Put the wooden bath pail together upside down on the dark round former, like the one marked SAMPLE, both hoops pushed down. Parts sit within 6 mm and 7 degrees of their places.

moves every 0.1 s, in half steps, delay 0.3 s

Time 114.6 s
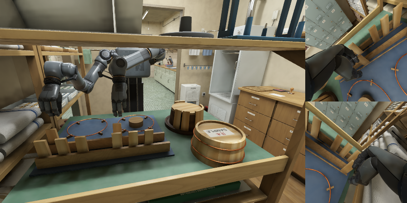C519 R391568390500600497522497403024t515508624i524549620m506547618r487540567e378558493 L458568402496597523479476595029t517476624i526431625m506431624r487460566e507495486

hold
hold
hold
hold
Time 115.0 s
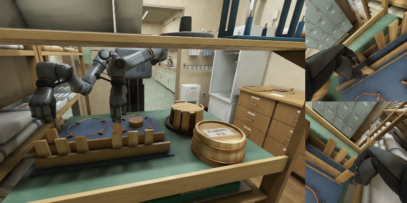C519 R393568376500600497521497402024t515508624i524549620m506547618r487540567e380558482 L460568387496597524479476595029t517476624i526431625m506431624r487460566e509495474

hold
hold
hold
hold
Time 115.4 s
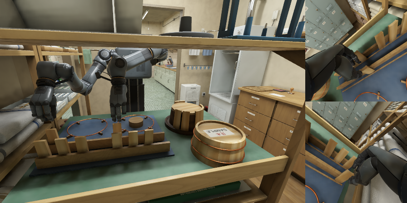C519 R394567377500600496522496402024t515508624i524549620m506547618r487540567e380558482 L461567388496597523479477595029t517476624i526431625m506431624r487460566e509495474

hold
hold
Lt498513500i500503500m500503501 B500500500
Li499506499m500506498
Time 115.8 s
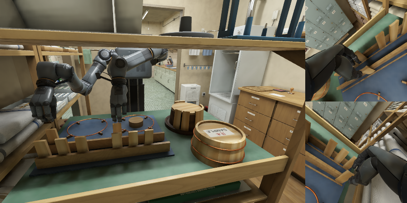C519 R394568376500600496522497402024t515508624i524549620m506547618r487540567e381558481 L461567388496597523479477595029t517476624i526431625m506431624r487460566e509495474

Lt498513500m500506498
Li499506499m500507498
Li500505499m500505499
Li500505499m500505499
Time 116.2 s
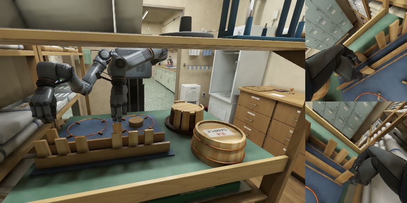C519 R394568376500600497522497402024t515508624i524549620m506547618r487540567e381558481 L461568388496597523479476595035t515484624i525433624m506433625r487460566e509495474

Li500505499m500506498
Li500505499m500506498
Li500505499m500505498
Li500505499m500505498
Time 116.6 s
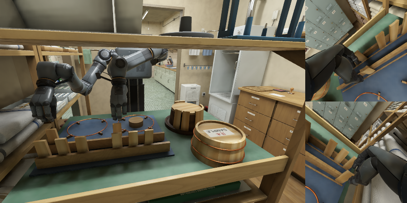C519 R394568376500600496522497402024t515508624i524549620m506547618r487540567e381558481 L461568388496597523479476595034t514491624i525440623m506441622r487460566e509495474

Li500505498m500505498
Li500506498m500505498
Rt502517500i502518505m500518506 Li500506498m500504498
Ri502520505m500521507 Lt500501500
